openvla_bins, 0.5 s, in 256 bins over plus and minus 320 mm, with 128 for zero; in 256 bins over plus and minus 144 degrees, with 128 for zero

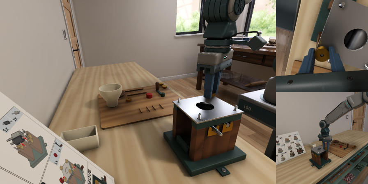R 219 0 448, 6 92 39, -76 29 -58, 27. Base. Camera 342, -6 -92 -39

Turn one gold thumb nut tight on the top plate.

128 128 128 130 165 144 0 128 128 128
